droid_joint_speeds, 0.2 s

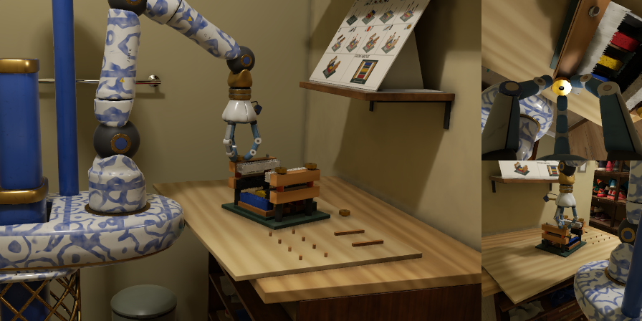R joints -8 -1 2 123 0 58 89, 382 55 163, 0 0 -100, 20 -98 0, 31, tips 0 -24 146, 20 11 146, -20 12 146. Torso joints 518. Base. Camera -7 -1385 445, 26 95 -20, 97 -26 3

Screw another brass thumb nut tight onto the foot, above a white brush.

[-0.01, 0.01, 0.00, -0.03, 0.00, 0.05, -2.06, 0.76, 0.000, -0.002, 0.005, 0.012, 0.008, 0.000, -0.008, -0.002, 0.006, 0.000, 0.000, 0.000, 0.00]
